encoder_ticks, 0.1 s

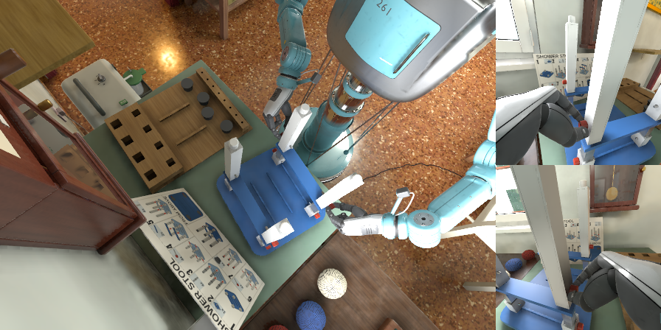R joints 16 21 -45 108 5 -49 82, 447 -7 957, 15 69 -71, 98 -21 0, 3, tips 14 35 123, 16 59 125, 7 45 63. L joints 22 41 -20 80 90 -53 -3, 495 253 959, -11 -69 -72, -99 17 0, 3, tips 13 -34 124, 16 -58 125, 7 -45 62. Torso joints 430. Base. Camera 809 162 1732, -26 -20 -95, -75 66 7
2228,2289,1539,3281,2106,1487,2982,3,14,35,123,16,59,125,7,45,63,2295,2517,1823,2956,3076,1447,2009,3,13,-34,124,16,-58,125,7,-45,62,430,0,0,2048

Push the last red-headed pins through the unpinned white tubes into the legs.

2230,2295,1535,3278,2117,1502,2983,0,20,70,105,23,24,106,7,45,63,2297,2513,1823,2947,3089,1437,1995,0,21,-69,105,23,-23,105,7,-45,62,430,0,0,2048
